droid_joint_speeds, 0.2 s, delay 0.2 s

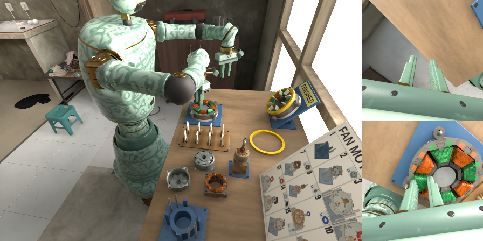R joints 104 21 -97 114 -124 101 17, 419 -39 55, 0 0 -100, 71 -70 0, 18. L joints 91 35 -72 99 127 -129 -128, 532 161 100, 0 0 -100, -82 -57 0, 24. Torso joints 221. Base. Camera 534 -807 593, -20 74 -64, 98 21 -7

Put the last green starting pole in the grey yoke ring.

[-0.01, 0.00, 0.00, 0.00, 0.00, 0.00, 0.00, 0.74, 0.00, 0.00, 0.00, 0.00, 0.00, 0.00, 0.00, 0.78, 0.000, 0.000, 0.000, 0.00]
